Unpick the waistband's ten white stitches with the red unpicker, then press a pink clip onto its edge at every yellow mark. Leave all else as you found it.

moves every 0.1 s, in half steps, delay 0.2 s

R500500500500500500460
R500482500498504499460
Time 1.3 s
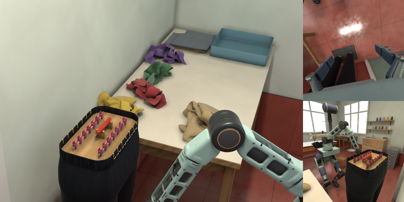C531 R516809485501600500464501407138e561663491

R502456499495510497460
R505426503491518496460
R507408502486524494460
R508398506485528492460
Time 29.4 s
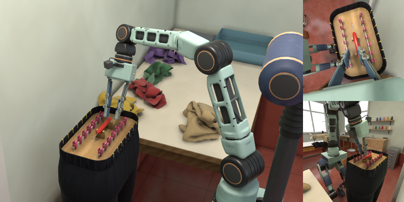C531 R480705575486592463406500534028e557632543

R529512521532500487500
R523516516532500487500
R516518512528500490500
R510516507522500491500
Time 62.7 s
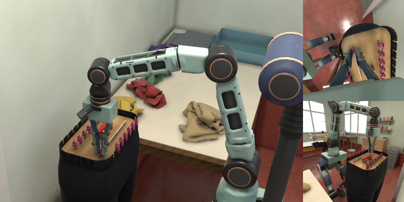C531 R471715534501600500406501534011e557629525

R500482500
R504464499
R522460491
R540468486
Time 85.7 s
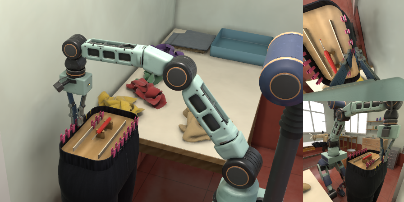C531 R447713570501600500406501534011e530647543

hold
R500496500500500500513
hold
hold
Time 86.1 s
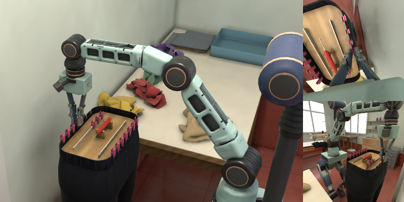C531 R447712570501600500406501534017e530647543

hold
R502490506
R506474513
R526472519
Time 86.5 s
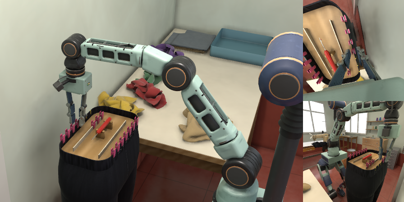C531 R447711570501600500406501534024e530647543

R560488520
R573504514
R556516507
R527514499
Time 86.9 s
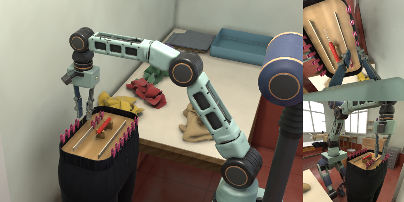C531 R457708574500600500406501534024e539641542

R508506500
hold
hold
hold
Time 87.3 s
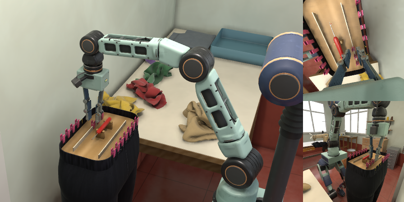C531 R461710574501600500406501534024e542638541

hold
R499520498
R499536498
R500530500
R500512500
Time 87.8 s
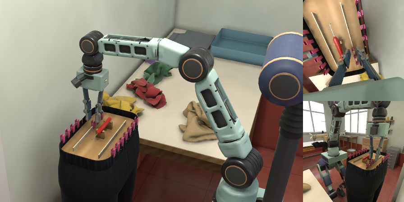C531 R461713574501600500406501534024e542639541

R500502500
hold
R500500500500500500476
hold
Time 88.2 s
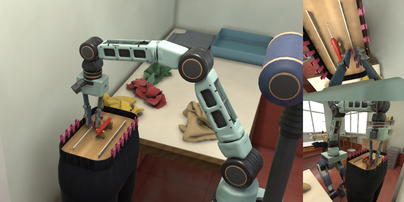C531 R461716574501600500406501534024e542639541

hold
hold
hold
hold
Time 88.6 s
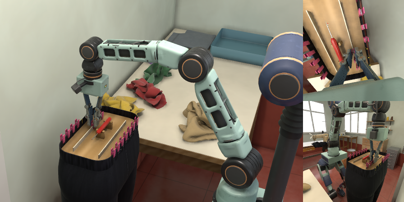C531 R461716574501600500406501534011e542639541

R500492500
R500474500
R489462505
R468462511
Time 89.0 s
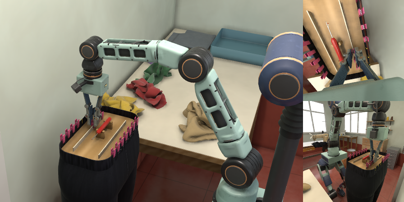C531 R461713574501600500406501534011e542639541

R455476517
R455492517
R464500513
R479506508
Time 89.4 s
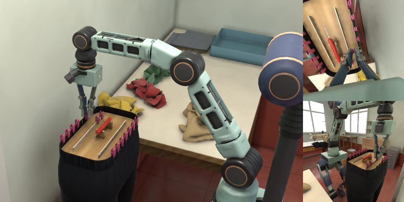C531 R453707577501600500406501534011e533645544

R491504505
hold
hold
hold
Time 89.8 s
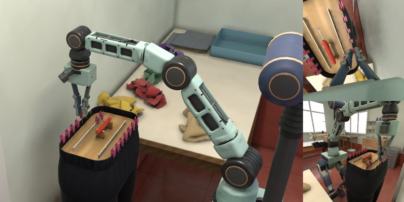C531 R450708578501600500406501534011e530648545

R500512500
R499524498e506498507
R498528499
R500522500
R500518500
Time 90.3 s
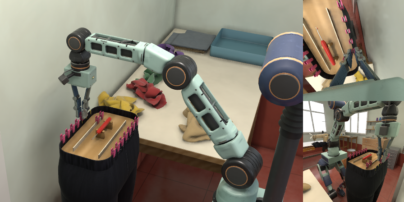C531 R450712578501600500406501534011e531648546

R500516500
R500508500
R500498500
R500496500
